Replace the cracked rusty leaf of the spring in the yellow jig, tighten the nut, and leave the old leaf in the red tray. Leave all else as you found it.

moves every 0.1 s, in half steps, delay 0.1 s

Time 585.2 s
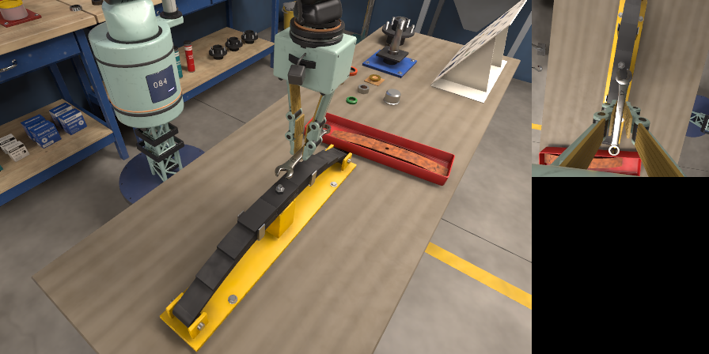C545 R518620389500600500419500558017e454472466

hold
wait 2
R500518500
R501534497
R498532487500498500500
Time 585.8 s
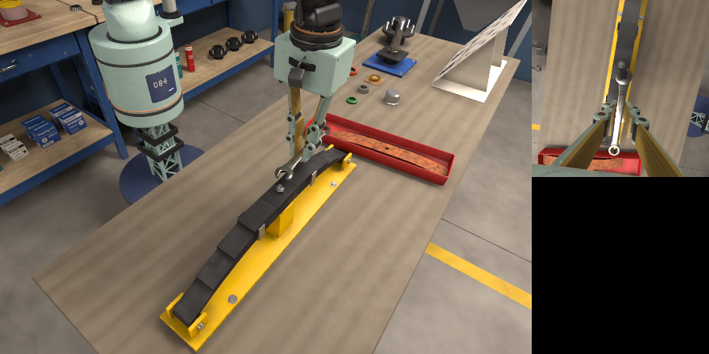C545 R518623389500600500419500558017e455473466

R492514479
R489504474
R491500473
R495498485
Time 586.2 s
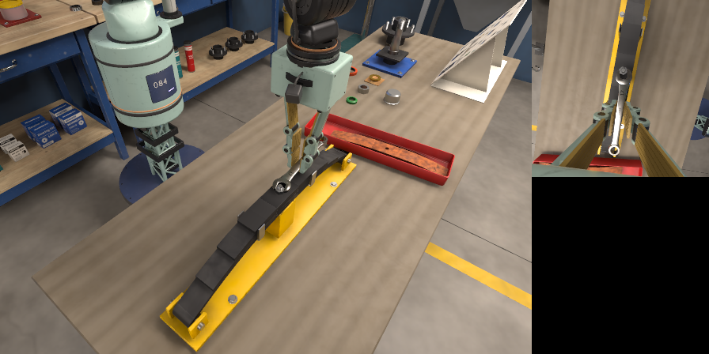C545 R517626385500600500418500557017e455476462

hold
hold
R500498500
hold
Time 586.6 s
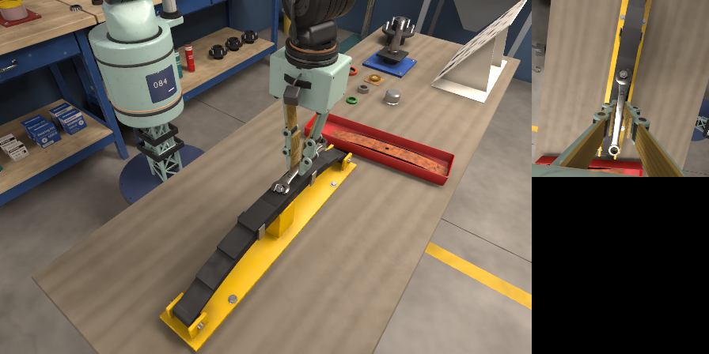C545 R516626383500600500418500558017e455477461

hold
R505500497500510500500
R512500492500520500500
R516500487500528500500
